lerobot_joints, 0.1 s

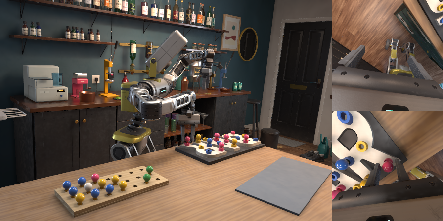R joints 83 58 -80 135 -97 101 134, 328 -217 67, 9 -12 -99, -86 -52 -1, 37. L joints -16 126 48 115 -47 97 -132, 314 254 284, 0 0 -100, 0 -100 0, 110. Torso joints 372. Base. Camera 619 -1512 473, -30 93 -20, 95 31 6
{"right_j1.pos": 83.1, "right_j2.pos": 58.4, "right_j3.pos": -80.4, "right_j4.pos": 134.8, "right_j5.pos": -96.6, "right_j6.pos": 100.6, "right_j7.pos": 134.2, "right_grip.pos": 34, "left_j1.pos": -15.5, "left_j2.pos": 125.9, "left_j3.pos": 48.2, "left_j4.pos": 114.8, "left_j5.pos": -46.6, "left_j6.pos": 97.4, "left_j7.pos": -132.1, "left_grip.pos": 100, "t1.pos": 371.9, "forward.pos": 0.0, "left.pos": 0.0, "turn_left.pos": 0.0}

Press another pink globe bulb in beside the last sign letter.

{"right_j1.pos": 83.1, "right_j2.pos": 58.4, "right_j3.pos": -80.4, "right_j4.pos": 134.8, "right_j5.pos": -96.6, "right_j6.pos": 100.6, "right_j7.pos": 134.2, "right_grip.pos": 34, "left_j1.pos": -15.5, "left_j2.pos": 125.9, "left_j3.pos": 48.1, "left_j4.pos": 114.8, "left_j5.pos": -46.6, "left_j6.pos": 97.4, "left_j7.pos": -132.0, "left_grip.pos": 100, "t1.pos": 371.9, "forward.pos": 0.0, "left.pos": 0.0, "turn_left.pos": 0.0}
